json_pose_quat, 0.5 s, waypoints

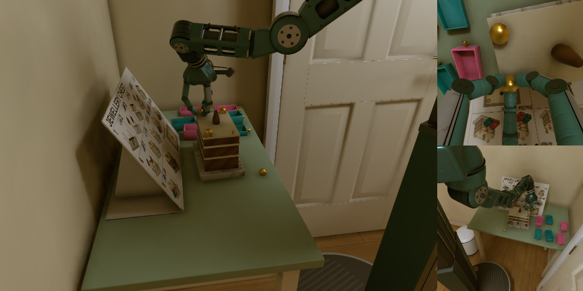R 464 329 951, 0 1 -100, -47 88 0, 16, tips 0 -16 152, 14 8 152, -14 8 152. Base. Camera -320 776 1331, 73 -48 -49, -55 -83 -1
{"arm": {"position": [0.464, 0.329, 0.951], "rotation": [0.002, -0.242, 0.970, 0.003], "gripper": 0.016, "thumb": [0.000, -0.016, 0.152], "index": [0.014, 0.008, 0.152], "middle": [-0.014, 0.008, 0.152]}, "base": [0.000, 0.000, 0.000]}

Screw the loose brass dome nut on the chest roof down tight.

{"arm": {"position": [0.465, 0.327, 0.954], "rotation": [0.001, -0.472, 0.881, 0.003], "gripper": 0.023, "thumb": [0.000, -0.020, 0.152], "index": [0.016, 0.010, 0.152], "middle": [-0.017, 0.010, 0.152]}}
